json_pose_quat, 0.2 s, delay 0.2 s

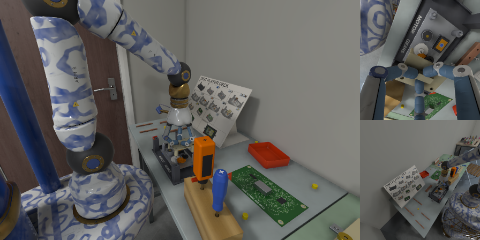R 344 -11 102, 0 0 -100, 98 -19 0, 13, tips 0 -13 131, 14 6 132, -13 7 132. Base. Camera 15 -443 437, 56 73 -40, 79 -61 0
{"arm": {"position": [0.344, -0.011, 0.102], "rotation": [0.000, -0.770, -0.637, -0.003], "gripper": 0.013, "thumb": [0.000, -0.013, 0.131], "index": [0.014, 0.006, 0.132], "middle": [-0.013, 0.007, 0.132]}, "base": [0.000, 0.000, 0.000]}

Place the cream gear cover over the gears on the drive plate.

{"arm": {"position": [0.344, -0.013, 0.095], "rotation": [-0.003, -0.772, -0.635, -0.002], "gripper": 0.000, "thumb": [0.000, -0.011, 0.130], "index": [0.003, 0.005, 0.126], "middle": [-0.001, 0.006, 0.125]}}
